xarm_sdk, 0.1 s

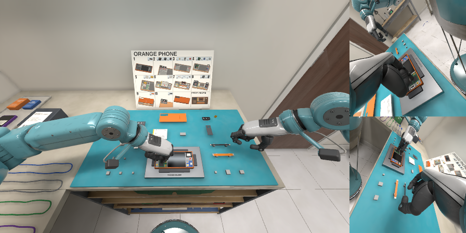R 385 -244 96, 0 0 -100, 41 91 0, 14, tips 18 27 106, 18 67 108, 6 43 74. L 356 44 44, 0 -1 -100, -5 100 -1, 0, tips 21 -44 80, 18 -46 124, 6 -43 75. Base. Head 0 46. Camera 167 0 467, 70 0 -72, 0 -100 0
right.set_servo_cartesian([384.9, -243.6, 95.8, 180.0, 0.0, 155.9])
right.set_gripper_position(120)
right.move_thumb(17.7, 26.6, 106.4)
right.move_index(17.8, 67.0, 108.1)
right.move_middle(6.5, 43.4, 73.7)
left.set_servo_cartesian([355.6, 43.9, 44.5, -179.4, -0.2, -176.9])
left.set_gripper_position(0)
left.move_thumb(20.8, -44.1, 80.3)
left.move_index(17.6, -45.7, 123.8)
left.move_middle(6.3, -43.4, 74.6)
base.move(0.0, 0.0, 0.0)
head.move(0.0, 45.8)

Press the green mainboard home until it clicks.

right.set_servo_cartesian([385.4, -243.4, 95.9, 180.0, 0.0, 155.9])
right.set_gripper_position(124)
right.move_thumb(17.7, 26.7, 106.4)
right.move_index(17.8, 66.2, 108.1)
right.move_middle(6.5, 43.5, 73.3)
left.set_servo_cartesian([355.5, 45.7, 50.5, -179.9, -0.3, -176.9])
left.move_thumb(21.5, -44.0, 80.1)
left.move_index(16.2, -51.5, 125.6)
left.move_middle(6.6, -43.3, 75.2)
